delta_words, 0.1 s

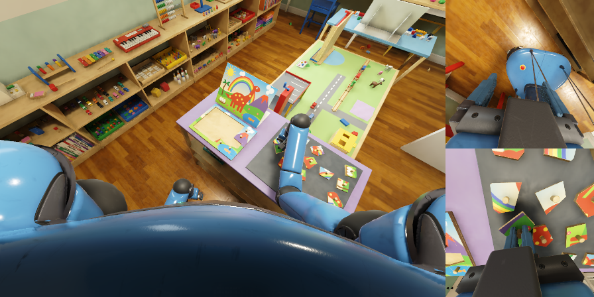R 330 732 387, 1 100 0, 85 -1 -53, 12. L -169 854 141, 0 100 0, 99 0 -11, 94. Base. Camera 1580, 0 89 46, 100 0 0

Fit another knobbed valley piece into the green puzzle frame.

R left 65 down 1 away 13 cw 11 close 12 L right 0 B500500500
